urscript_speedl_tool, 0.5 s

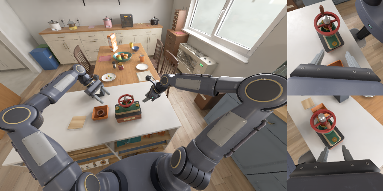R 15 498 439, -53 83 19, 32 -1 95, 45. L -267 498 441, 53 83 -17, -30 0 -95, 71. Base. Camera 719, 0 73 68, 100 0 0

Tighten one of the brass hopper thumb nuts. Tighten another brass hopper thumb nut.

speedl(in_tool([-0.002, 0.008, -0.018, 0.08, 0.00, -0.13]), a=5) # right
rq_move(44) # right
speedl(in_tool([-0.001, 0.007, -0.017, 0.07, 0.00, -0.11]), a=5) # left
rq_move(51) # left
set_base([0.000, 0.000, 0.000])
